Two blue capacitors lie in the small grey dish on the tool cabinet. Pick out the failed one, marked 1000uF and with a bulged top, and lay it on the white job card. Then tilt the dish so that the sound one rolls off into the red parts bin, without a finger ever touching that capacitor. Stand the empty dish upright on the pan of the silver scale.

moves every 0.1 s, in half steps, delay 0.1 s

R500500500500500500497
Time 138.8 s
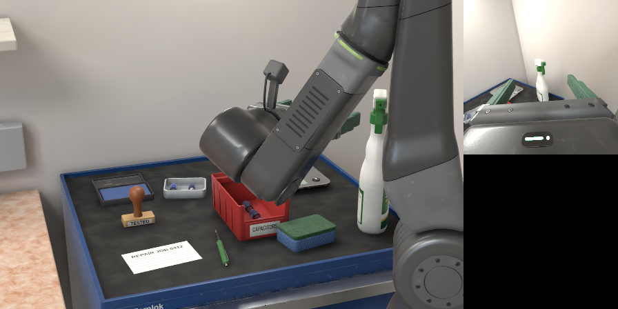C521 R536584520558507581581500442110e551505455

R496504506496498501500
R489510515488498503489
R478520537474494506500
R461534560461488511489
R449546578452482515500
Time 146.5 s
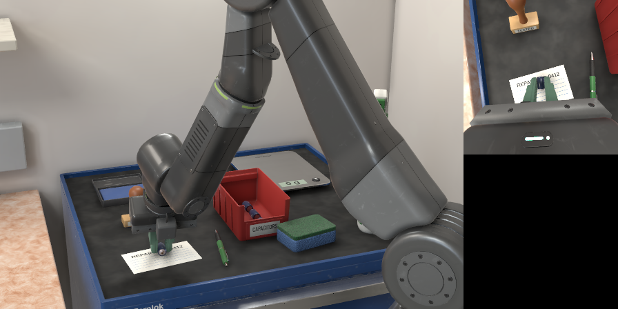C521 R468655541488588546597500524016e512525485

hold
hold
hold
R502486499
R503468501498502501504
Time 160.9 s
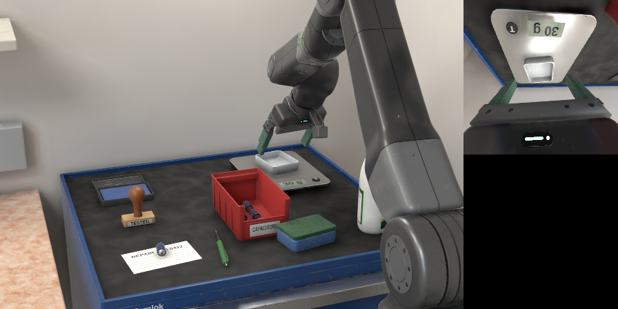C521 R529636628475584548411500454104e547534525

R512434465
R509452473
R504470483
R503482490
hold
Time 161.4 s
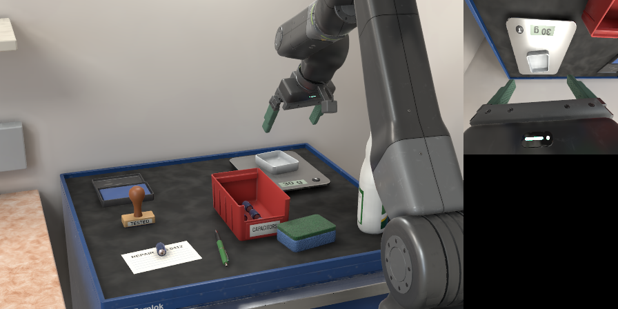C521 R531622621474584548411500454108e551525513

hold
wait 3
R497498497
hold
hold
hold
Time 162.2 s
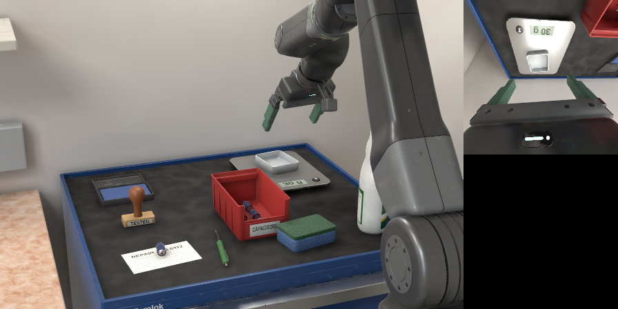C521 R531622621474584548411500454108e551524513

hold
hold
hold
hold
hold
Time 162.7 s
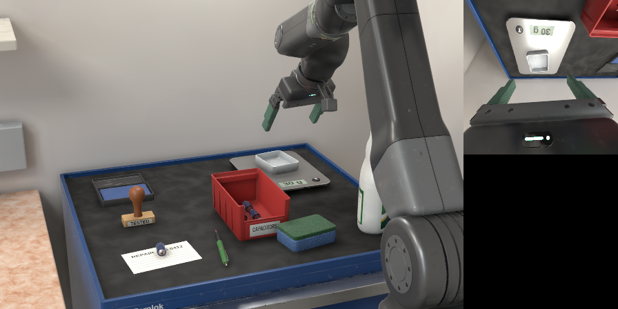C521 R531622621474584548411500454108e551524512

hold
hold
hold
hold
hold
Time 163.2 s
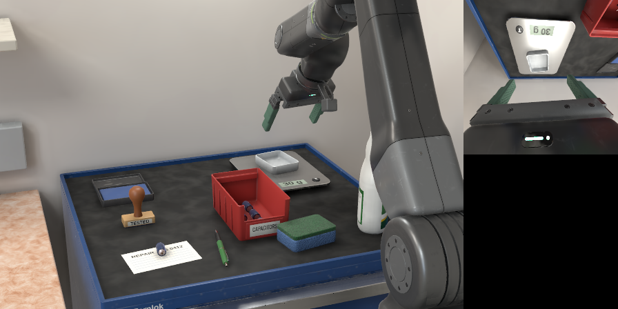C521 R531622621474584548411500454108e551524512

done
